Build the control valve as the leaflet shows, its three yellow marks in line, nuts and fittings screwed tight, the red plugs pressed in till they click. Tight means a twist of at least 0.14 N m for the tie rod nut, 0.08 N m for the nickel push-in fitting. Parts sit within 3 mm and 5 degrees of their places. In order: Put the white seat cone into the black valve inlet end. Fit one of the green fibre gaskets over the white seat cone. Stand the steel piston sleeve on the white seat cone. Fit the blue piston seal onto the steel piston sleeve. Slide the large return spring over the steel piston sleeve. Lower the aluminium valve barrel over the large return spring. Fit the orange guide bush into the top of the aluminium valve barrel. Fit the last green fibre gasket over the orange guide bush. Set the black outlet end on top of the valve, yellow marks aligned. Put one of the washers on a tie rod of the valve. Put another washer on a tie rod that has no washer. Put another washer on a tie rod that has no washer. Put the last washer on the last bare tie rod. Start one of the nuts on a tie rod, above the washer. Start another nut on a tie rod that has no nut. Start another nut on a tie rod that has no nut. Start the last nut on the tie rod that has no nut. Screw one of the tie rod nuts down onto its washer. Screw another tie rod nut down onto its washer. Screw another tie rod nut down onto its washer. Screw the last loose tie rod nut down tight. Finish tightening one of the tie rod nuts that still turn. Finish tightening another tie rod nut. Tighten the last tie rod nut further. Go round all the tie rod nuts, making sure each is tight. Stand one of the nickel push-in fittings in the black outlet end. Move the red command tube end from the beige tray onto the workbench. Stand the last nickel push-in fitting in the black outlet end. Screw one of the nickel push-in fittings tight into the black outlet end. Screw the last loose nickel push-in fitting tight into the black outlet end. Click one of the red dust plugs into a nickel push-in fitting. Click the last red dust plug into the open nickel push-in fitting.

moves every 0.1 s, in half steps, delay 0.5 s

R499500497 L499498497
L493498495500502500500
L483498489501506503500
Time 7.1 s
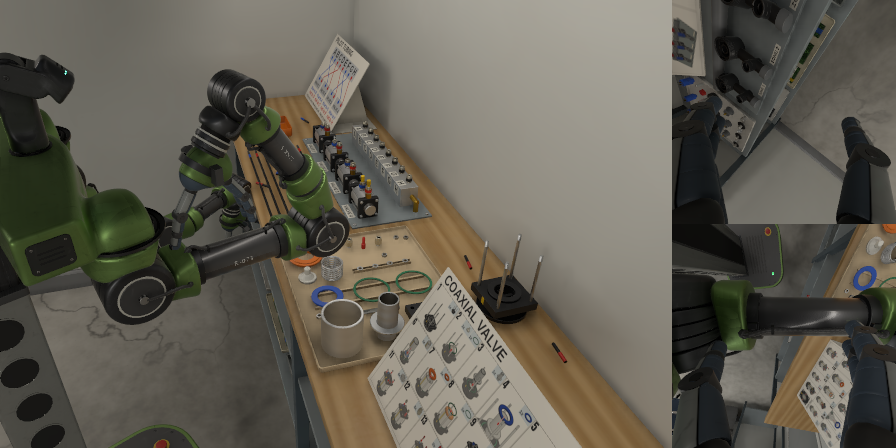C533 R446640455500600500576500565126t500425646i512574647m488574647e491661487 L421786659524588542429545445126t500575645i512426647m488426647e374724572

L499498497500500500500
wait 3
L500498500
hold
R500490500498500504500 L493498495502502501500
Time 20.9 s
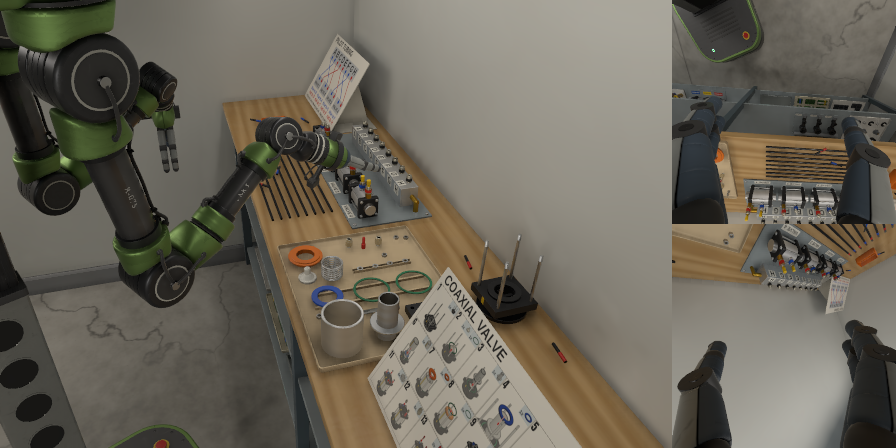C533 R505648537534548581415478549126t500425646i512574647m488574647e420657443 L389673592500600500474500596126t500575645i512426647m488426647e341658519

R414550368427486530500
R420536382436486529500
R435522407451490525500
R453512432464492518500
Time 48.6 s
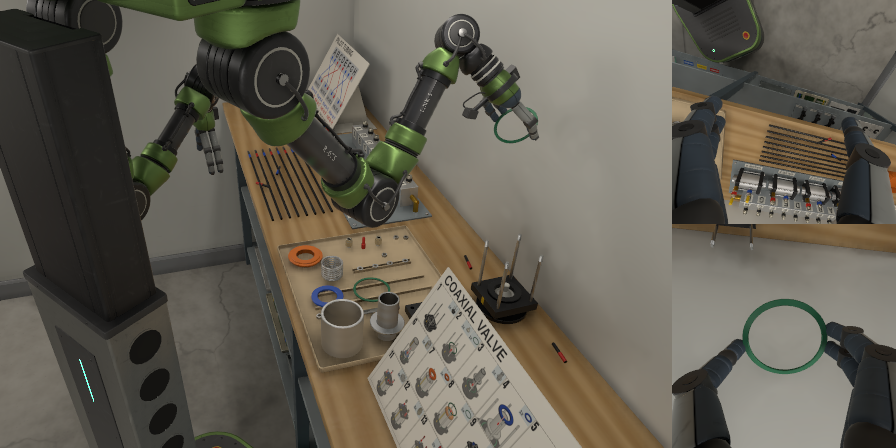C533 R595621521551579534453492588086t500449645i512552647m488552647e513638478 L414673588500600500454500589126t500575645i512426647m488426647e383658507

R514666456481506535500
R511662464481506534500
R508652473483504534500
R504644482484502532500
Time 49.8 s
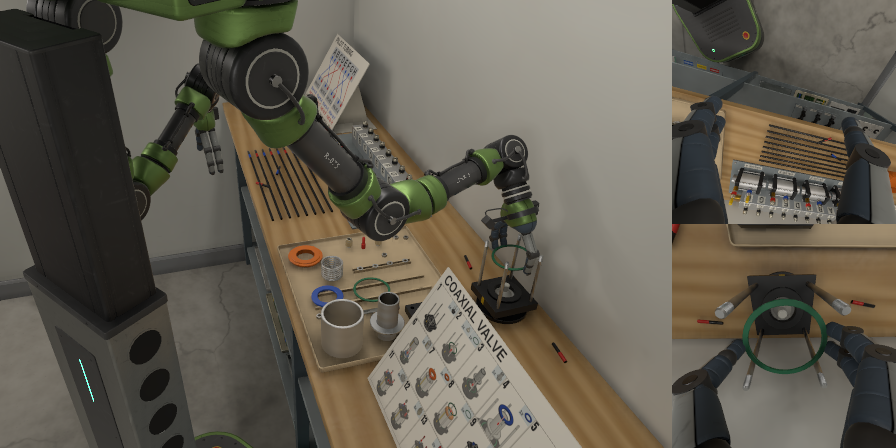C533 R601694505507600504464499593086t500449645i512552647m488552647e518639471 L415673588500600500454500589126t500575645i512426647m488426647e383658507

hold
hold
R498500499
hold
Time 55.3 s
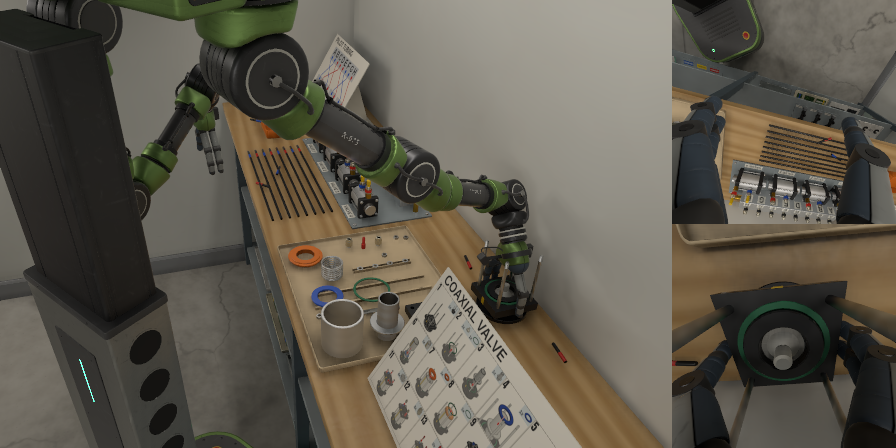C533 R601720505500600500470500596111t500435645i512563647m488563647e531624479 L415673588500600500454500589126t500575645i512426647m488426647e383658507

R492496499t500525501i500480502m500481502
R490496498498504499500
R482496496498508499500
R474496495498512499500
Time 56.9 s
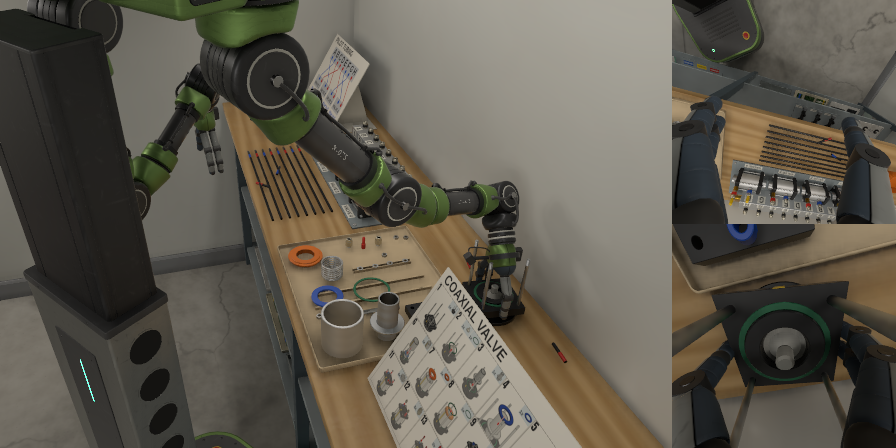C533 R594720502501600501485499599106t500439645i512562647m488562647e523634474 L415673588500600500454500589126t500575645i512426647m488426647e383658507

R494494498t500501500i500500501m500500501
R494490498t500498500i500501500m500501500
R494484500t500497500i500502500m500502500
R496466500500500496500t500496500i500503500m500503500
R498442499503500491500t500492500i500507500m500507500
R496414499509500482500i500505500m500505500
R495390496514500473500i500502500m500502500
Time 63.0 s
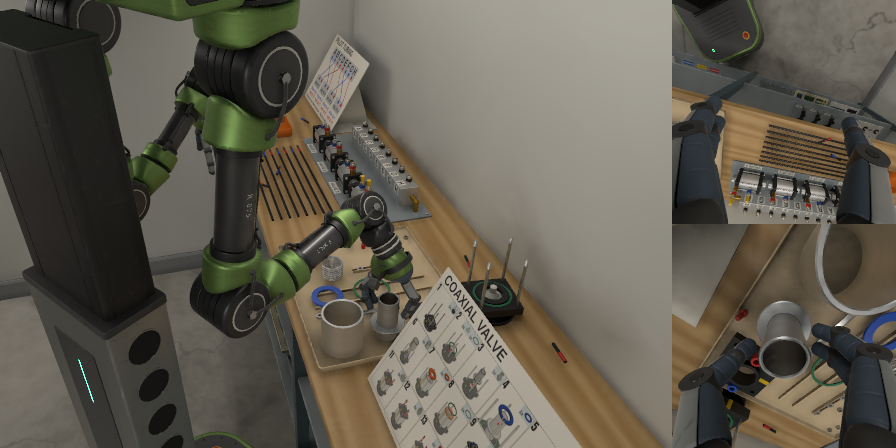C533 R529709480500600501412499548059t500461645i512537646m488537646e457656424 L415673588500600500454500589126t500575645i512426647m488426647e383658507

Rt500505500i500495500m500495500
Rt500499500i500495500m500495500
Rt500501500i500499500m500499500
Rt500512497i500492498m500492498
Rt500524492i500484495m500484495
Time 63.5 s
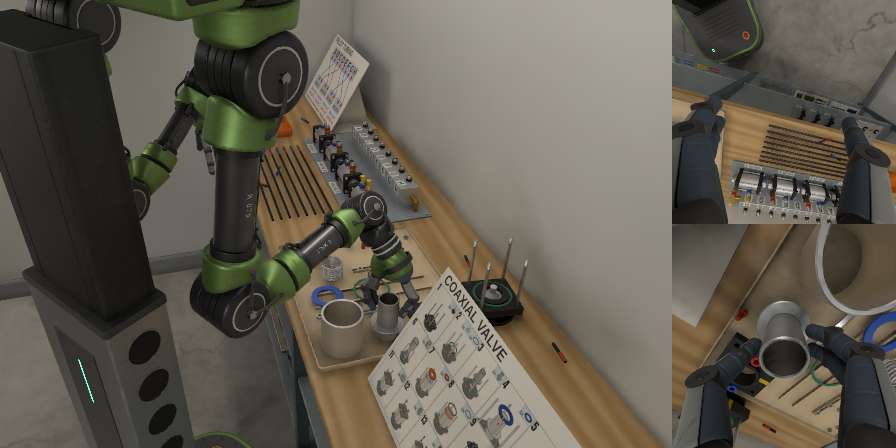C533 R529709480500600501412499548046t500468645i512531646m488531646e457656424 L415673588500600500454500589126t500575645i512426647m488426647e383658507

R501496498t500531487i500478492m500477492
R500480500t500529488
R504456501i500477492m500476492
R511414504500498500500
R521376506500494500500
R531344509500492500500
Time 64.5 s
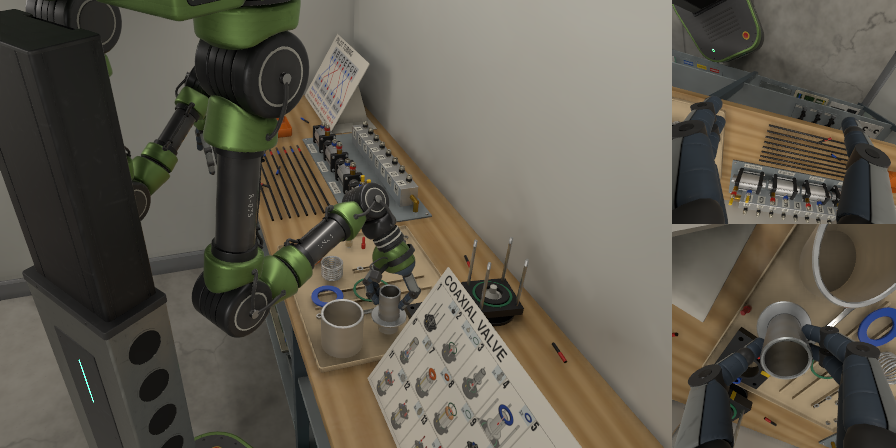C533 R531702480499600501412499548038t500473644i512527646m488528646e457656425 L415673588500600500454500589126t500575645i512426647m488426647e383658507

R601402533500476500500
R627440543500468500500
R648468550500464500500
R662484553501460498500
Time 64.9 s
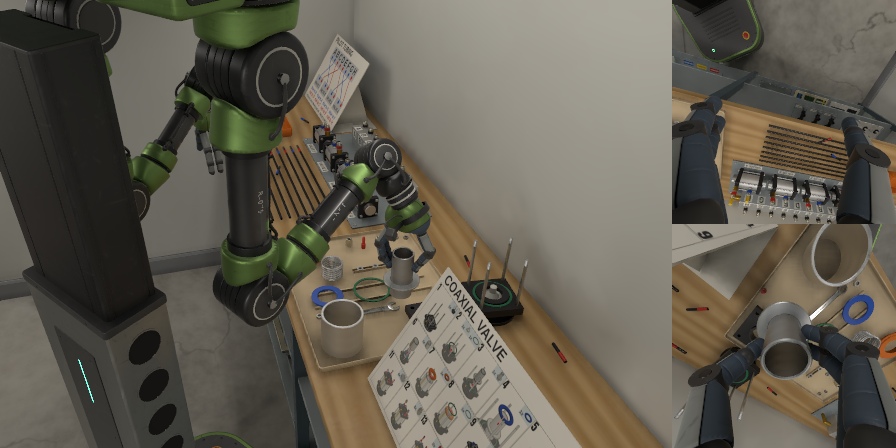C533 R537677483499600501410499543037t500473644i512526646m488528646e464658433 L415673588500600500454500589126t500575645i512426647m488426647e383658507

R665492555501460498500
R663498554501460498500
R655504553503462499500i500480493m500474491
R626524545503468499500
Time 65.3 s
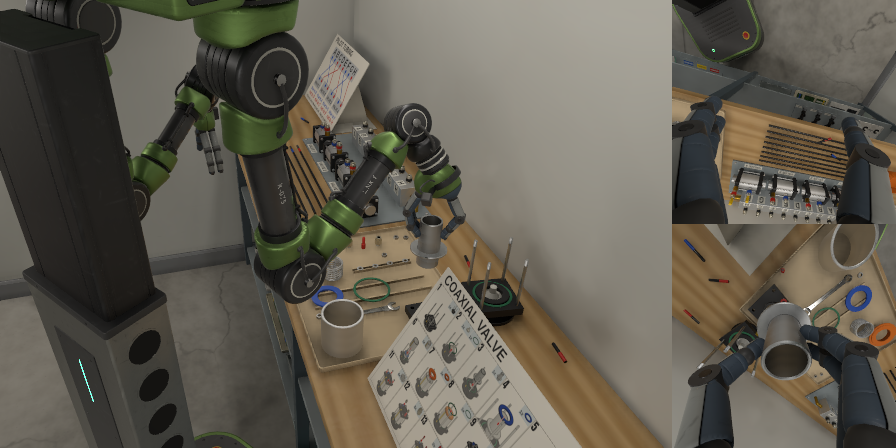C533 R552663488499600500405499531037t500473644i512525646m488528647e480657447 L415673588500600500454500589126t500575645i512426647m488426647e383658507

R594550533503476497500
R554580520
R526604510501492496500
R507616505
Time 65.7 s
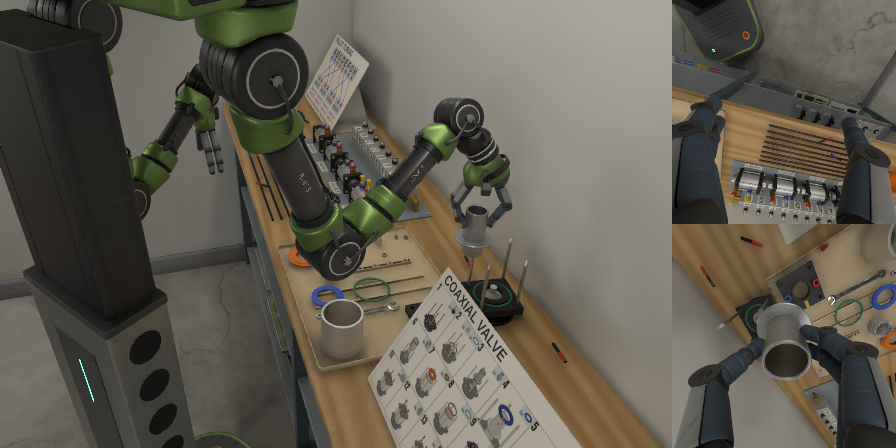C533 R578663497498600500401498510037t500473644i512525646m488528647e497652457 L415673588500600500454500589126t500575645i512426647m488426647e383658507

R497620501
R494606500
R494590500
R494562500
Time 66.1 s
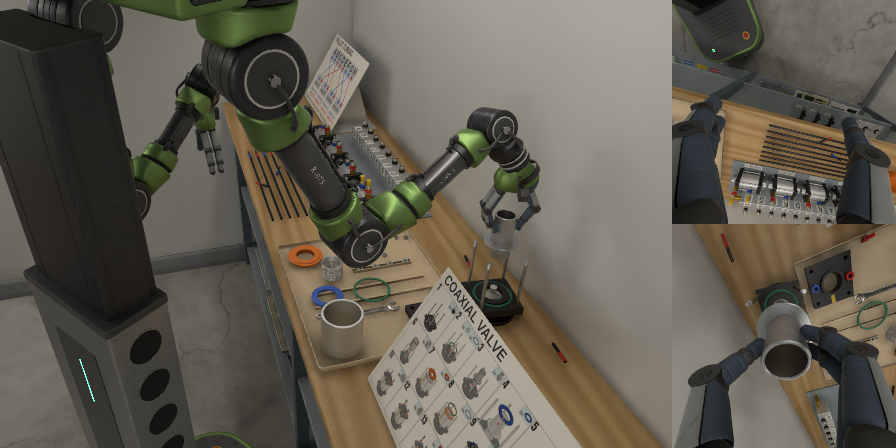C533 R593671502498600500400498497037t500473644i512525646m488528647e507648461 L415673588500600500454500589126t500575645i512426647m488426647e383658507

R496538500
R496516499
R496504499
hold
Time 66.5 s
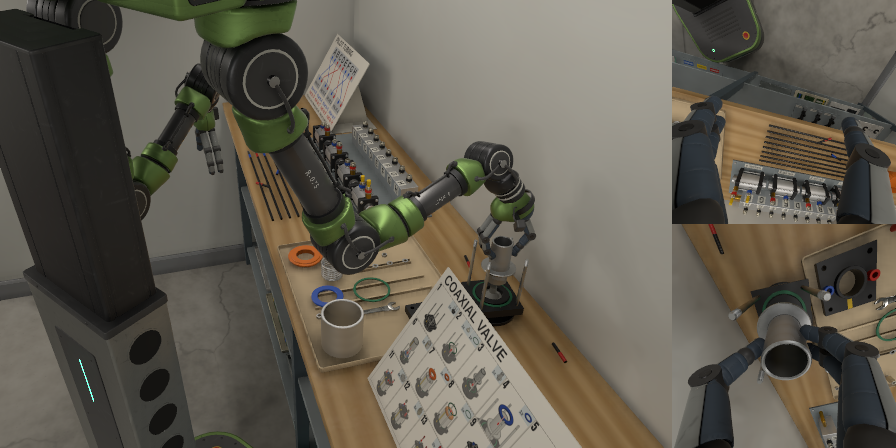C533 R594689502499600500400499496037t500473644i512525646m488528647e504650459 L415673588500600500454500589126t500575645i512426647m488426647e383658507

hold
hold
hold
hold
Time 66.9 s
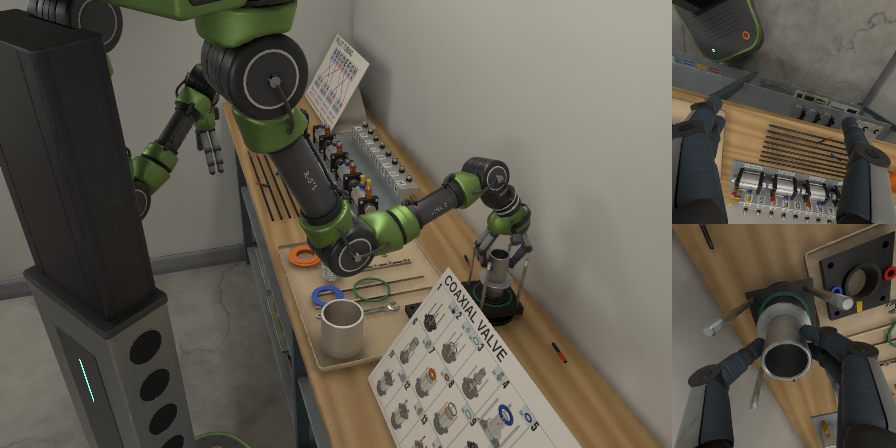C533 R593696502499600500400499496037t500473644i512525646m488528647e502651458 L415673588500600500454500589126t500575645i512426647m488426647e383658507

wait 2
R498494499499500502500
R496496499
R498498499499500504500
R496502499
R498506499
R496508499t500527490m500474490
R496508499
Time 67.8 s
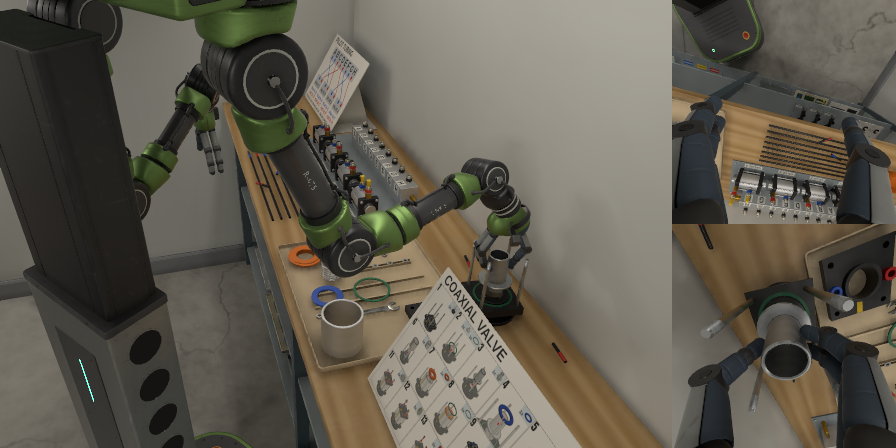C533 R593696502499600500400499496037t500473644i512525646m488528647e502651458 L415673588500600500454500589126t500575645i512426647m488426647e383658507

R496506499
hold
hold
hold
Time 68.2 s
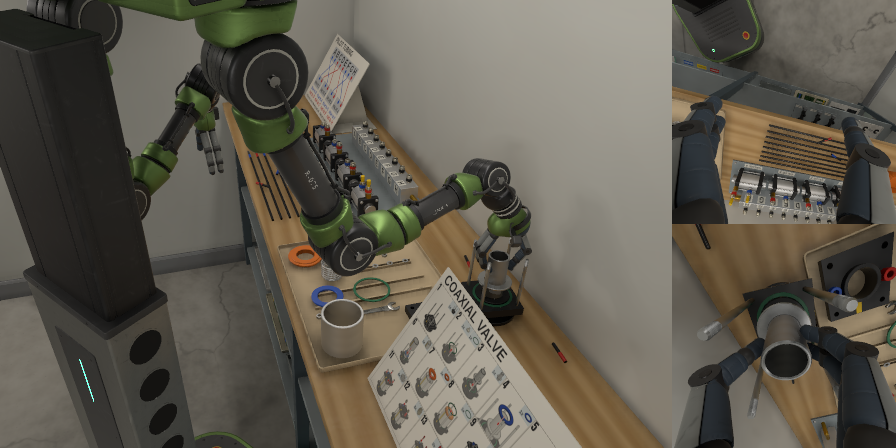C533 R593697502497600499400497496037t500473644i512525646m488528647e503650458 L415673588500600500454500589126t500575645i512426647m488426647e383658507

hold
hold
R498498499t500514496i500490497m500486496
R498496499t500500501i500499500m500499500
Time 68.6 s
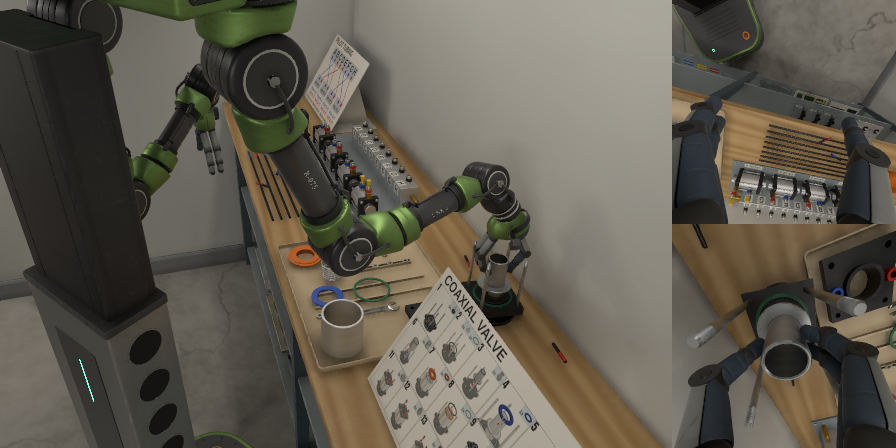C533 R593699502497600499400497496037t500473644i512525646m488528646e503650458 L415673588500600500454500589126t500575645i512426647m488426647e383658507

R498492499t500498500i500501500m500501500
R498484499t500498500i500503500m500503500
R498464499t500497499i500504500m500504500
R496438500501502498500t500493500i500509500m500508500
R493408502503506492500t500484501i500519500m500515500
R484386503507514486500t500478501i500526500m500520500
R467370509514536480500i500518500
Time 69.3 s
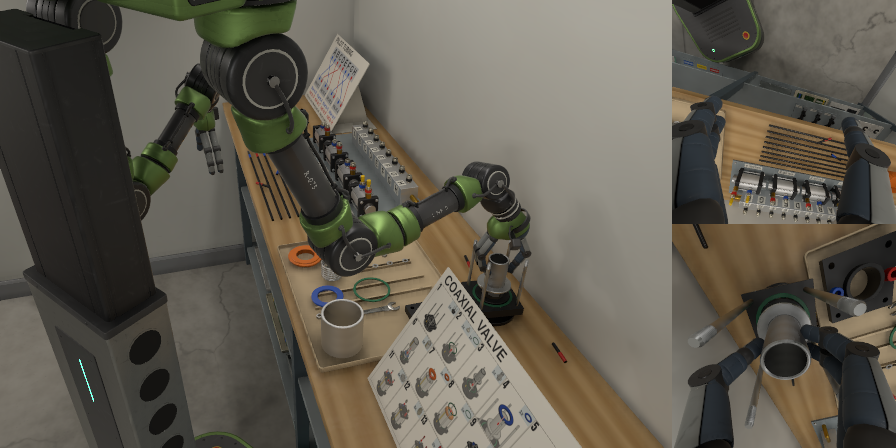C533 R593699502497600500400497496039t500471645i512526646m488529647e503650458 L415673588500600500454500589126t500575645i512426647m488426647e383658507

R450366515520556475500i500509500
R442386517524566475500
R442414517526564476500t500499500
R448438515528558481500
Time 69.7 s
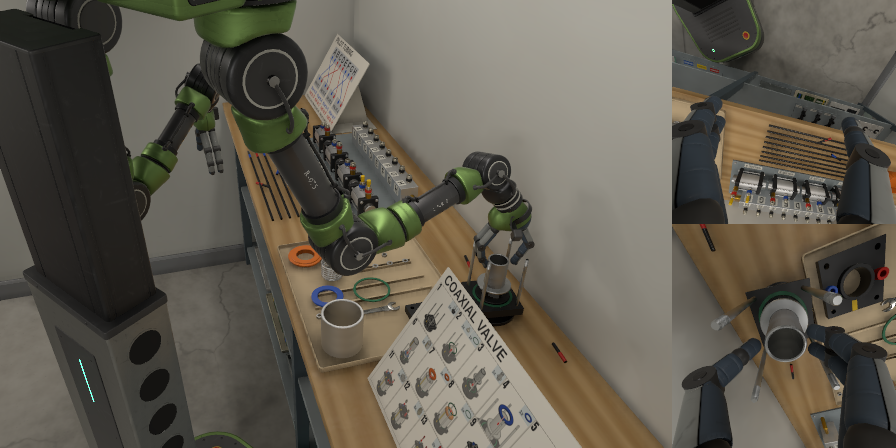C533 R593691503498600500400498497056t500463645i512536646m488537647e503650459 L415673588500600500454500589126t500575645i512426647m488426647e383658507

R453450512530554483500
R454464509532552484500
R454478509533552487500
R453490506535550487500
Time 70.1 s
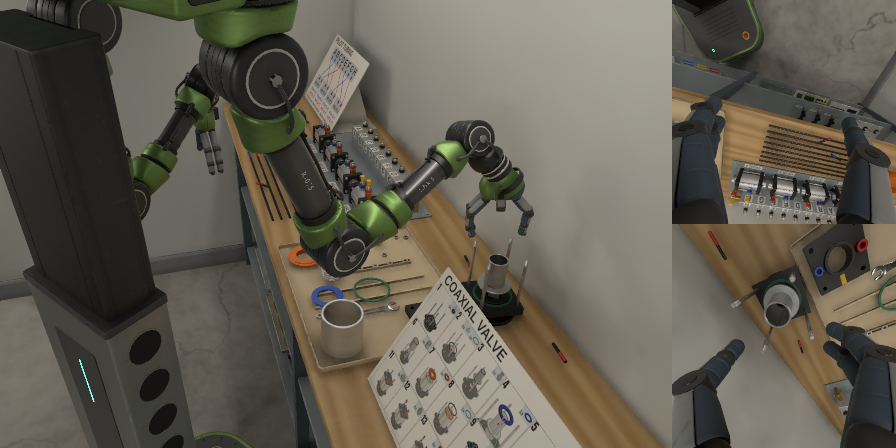C533 R588672505511599508403510520090t500446645i512553647m488552647e499652459 L415673588500600500454500589126t500575645i512426647m488426647e383658507

R453494506536550490500
R451496505540548489500
R453498506542548490500
R453500506546546491500
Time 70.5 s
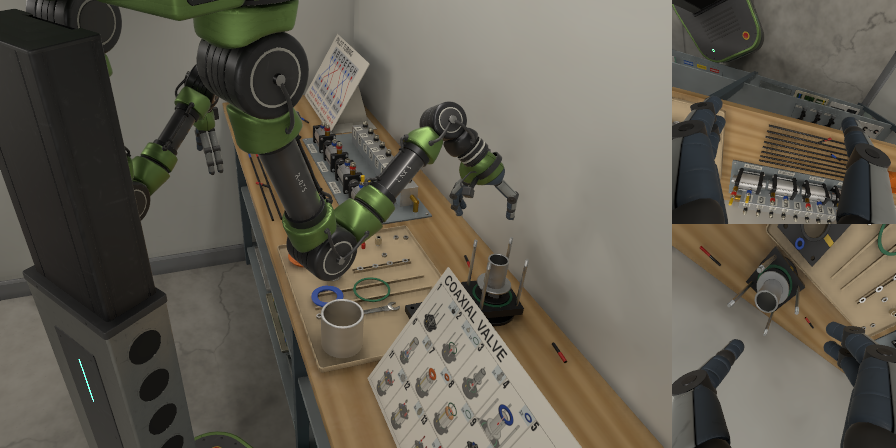C533 R581663507524596516413514547090t500446645i512554647m488553647e493654458 L415673588500600500454500589126t500575645i512426647m488426647e383658507

R451500505550546493500
R440502508562554499500
R426502509576564507500
R417502510587570519500
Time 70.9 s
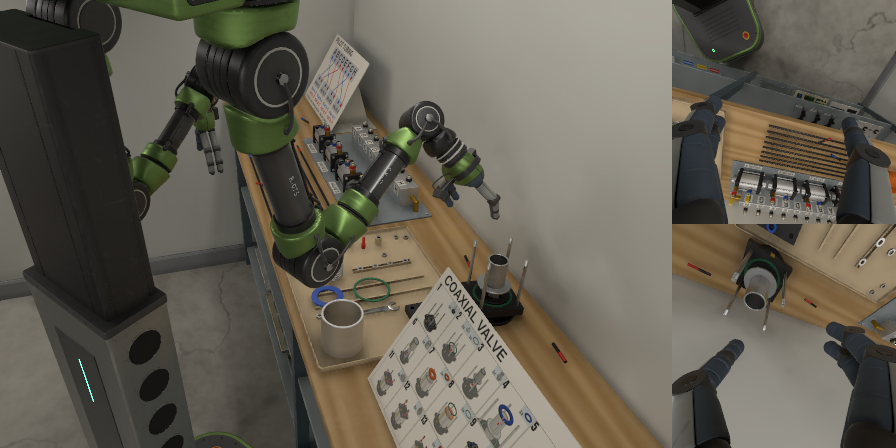C533 R574661509537589527432507573090t500446645i512554647m488553647e486656455 L415673588500600500454500589126t500575645i512426647m488426647e383658507

R413500510591570530500
R413500510592566540500
R413500510592562547500
R412500508590560557500
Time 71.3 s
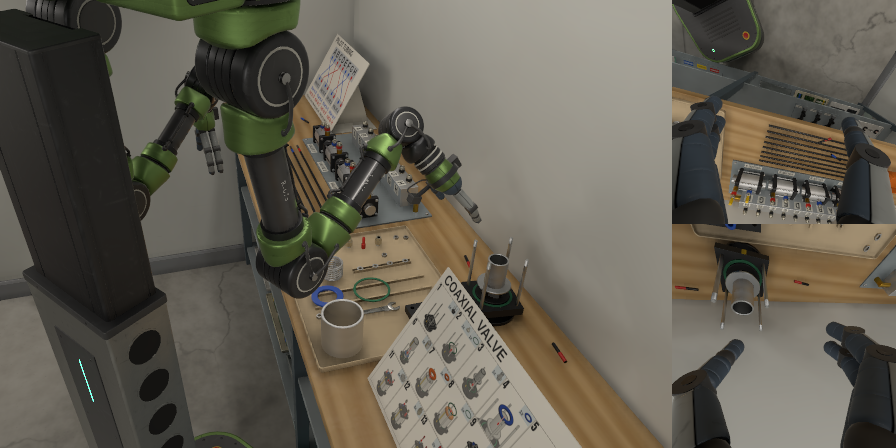C533 R566661510549578538453488587090t500446646i512554647m488553647e479657449 L415673588500600500454500589126t500575645i512426647m488426647e383658507

R409500503585558564500
R409498498579556574500
R410498495570554581500
R412496495561556589500
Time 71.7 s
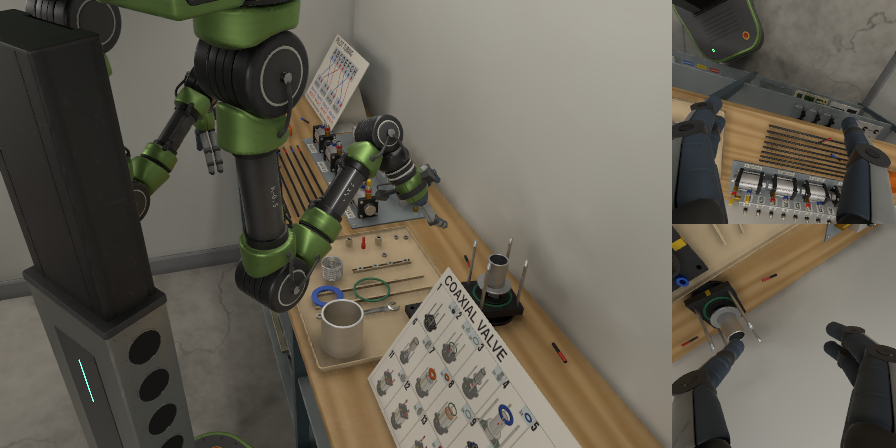C533 R554661513558563552489443582090t500446646i512554647m488553647e471658441 L414673588500600500454500589126t500575645i512426647m488426647e383658507

R412496495553556594500
R412496495545558598500
R412496495538562599500
R412496495529566600500
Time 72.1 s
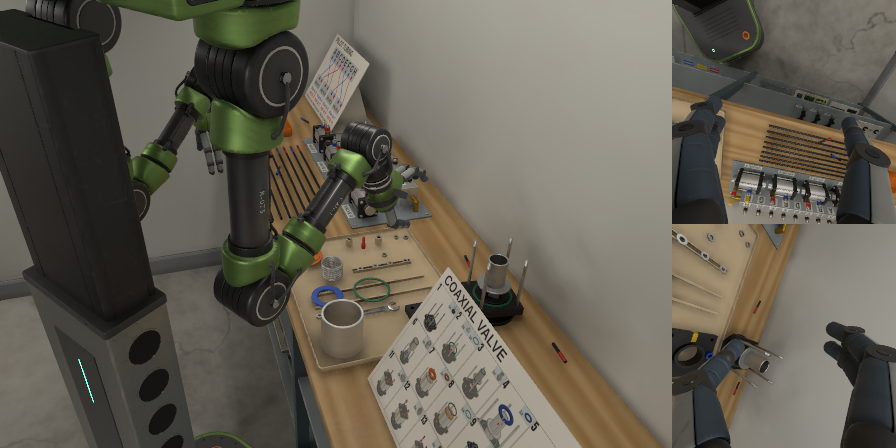C533 R540662514557555561533417545090t500446646i512554647m488553647e463658432 L415673588500600500454500589126t500575645i512426647m488426647e383658507

R412498495520570601500
R417514495505572596500
R423540495493570589500
R434582495480564576500
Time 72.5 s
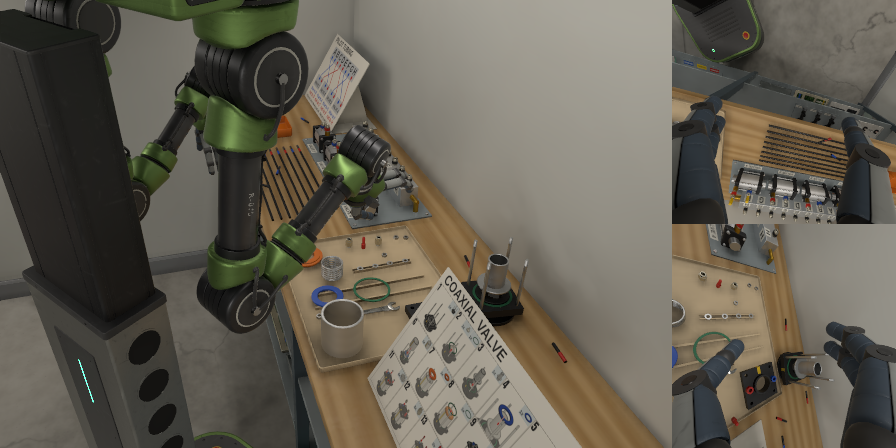C533 R527661513549562562576436504090t500446646i512554647m488553647e458657428 L415673588500600500454500589126t500575645i512426647m488426647e383658507

R444622494469558565500
R452652493454554555500
R458668493443550551500
R460670494444548541500
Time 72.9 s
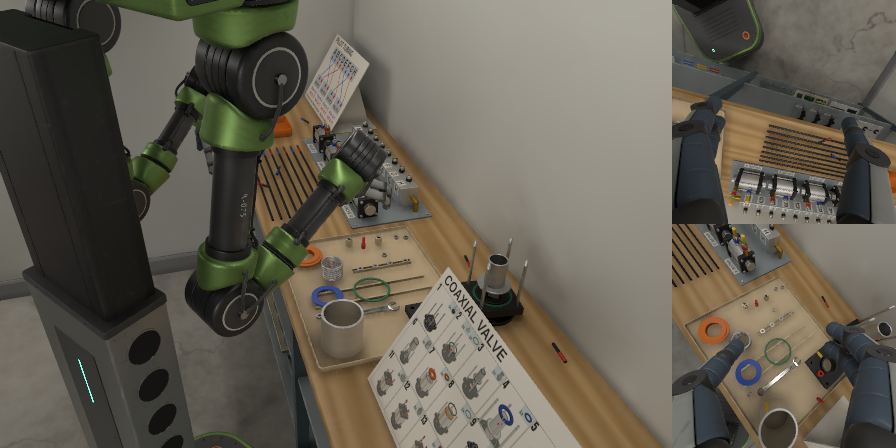C533 R513662513534576555593483466090t500446646i512554647m488553647e454655424 L414673588500600500454500589126t500575645i512426647m488426647e383658507

R462664492452546531500
R467638492465538519500
R473604492479530511500
R483562494
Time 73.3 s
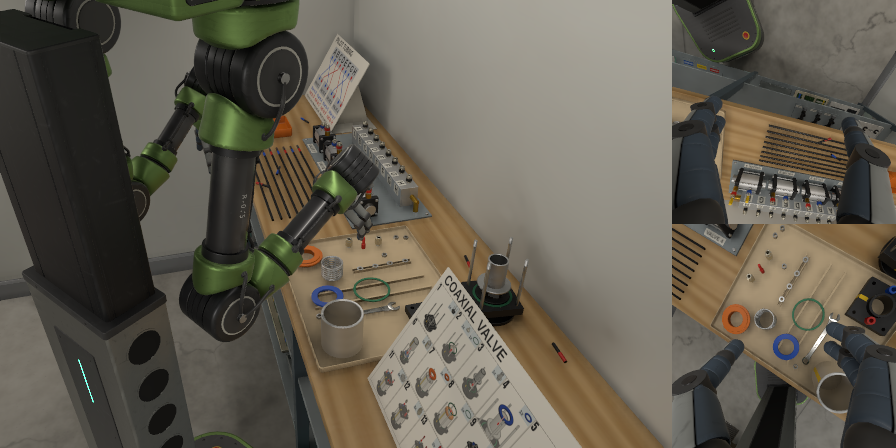C533 R505675512519591538580508440090t500446646i512554647m488553647e454655421 L414673588500600500454500589126t500575645i512426647m488426647e383658507

R491532495495510502500
hold
hold
hold
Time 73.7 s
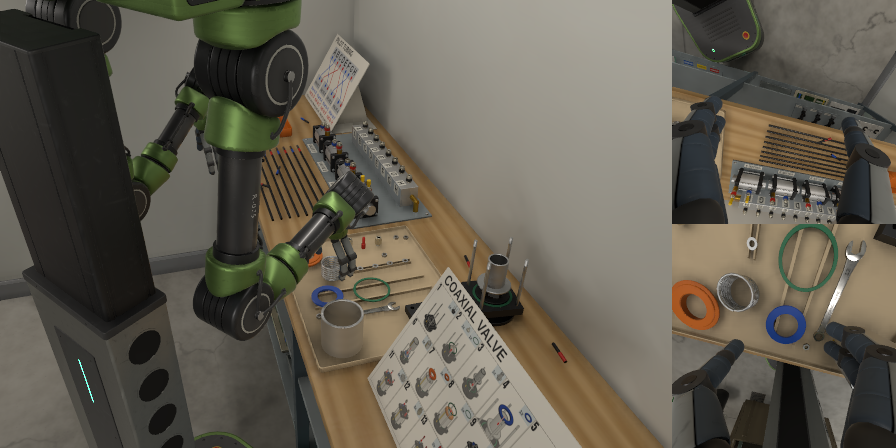C533 R498701511503600507560504420090t500446646i512554647m488553647e459656422 L415673588500600500454500589126t500575645i512426647m488426647e383658507

hold
hold
R497508497
R497522497
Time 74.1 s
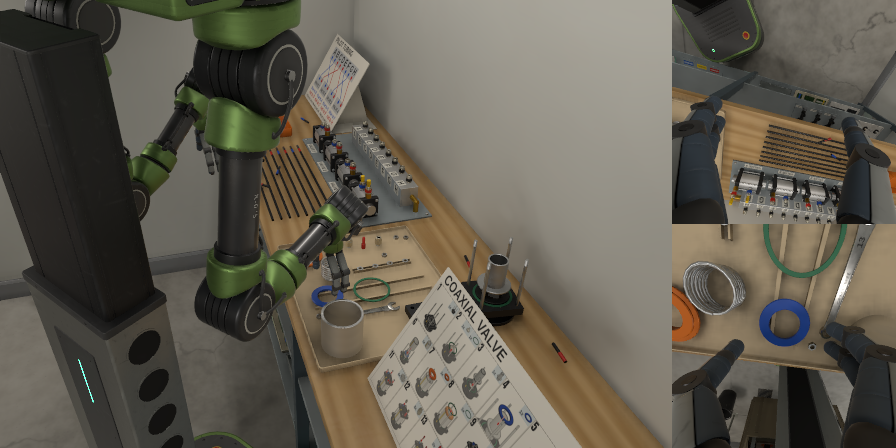C533 R496712510500600500551500414090t500446646i512554647m488553647e459656422 L414673588500600500454500589126t500575645i512426647m488426647e383658507

R499542497501498498500
R499558497
R499562497
R499558497503500499500
R499544497
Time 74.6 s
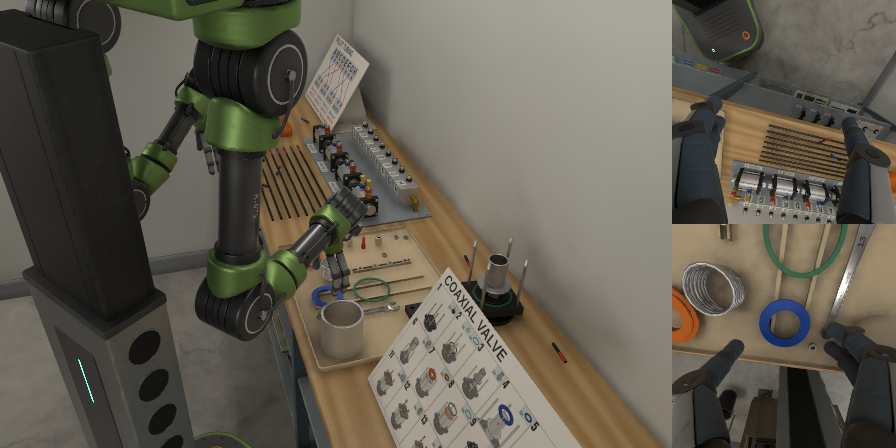C533 R496712510500600499551500414090t500446646i512554647m488553647e459656422 L414673588500600500454500589126t500575645i512426647m488426647e383658507

R499528497
R499516497
hold
hold
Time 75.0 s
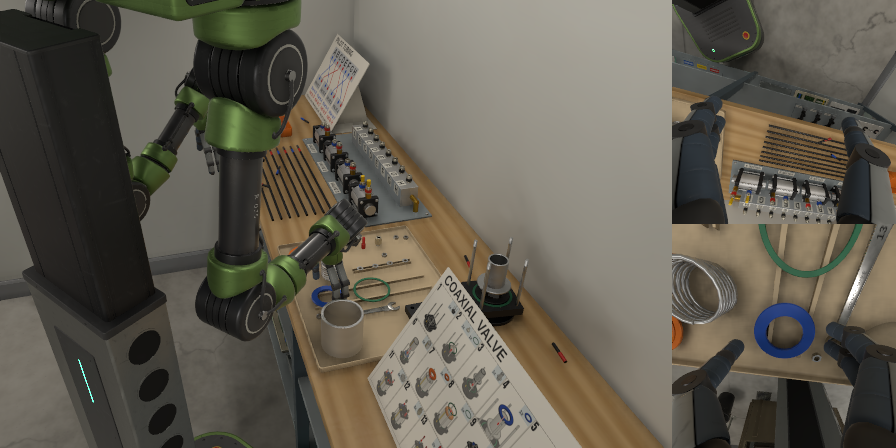C533 R496721510500600499552499414090t500446646i512554647m488553647e459656422 L415673588500600500454500589126t500575645i512426647m488426647e383658507

hold
hold
hold
hold
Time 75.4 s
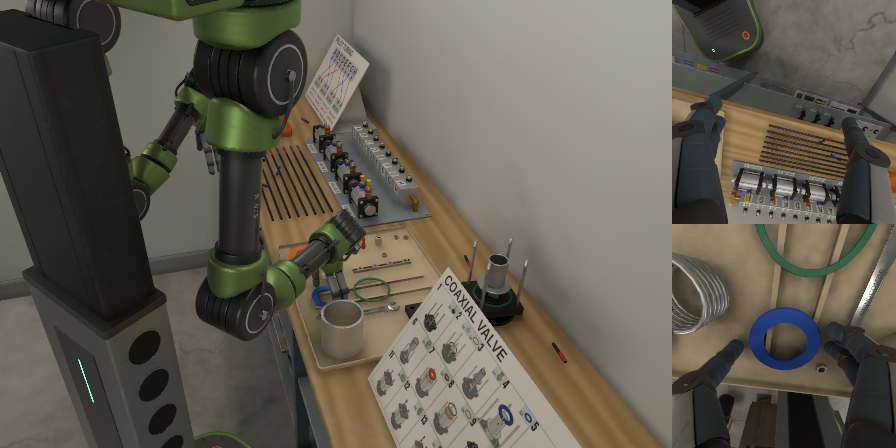C533 R496725510500600500552500414090t500446646i512554647m488553647e460656422 L415673588500600500454500589126t500575645i512426647m488426647e383658507

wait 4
Rt500505500i500495500m500495500
hold
Rt500505500i500495500
Rt500505500i500495500m500495500
Rt500505500i500495500m500495500
Rt500505500i500495500m500495500
Rt500505500i500495500m500495500
Rt500502500i500499500m500499500
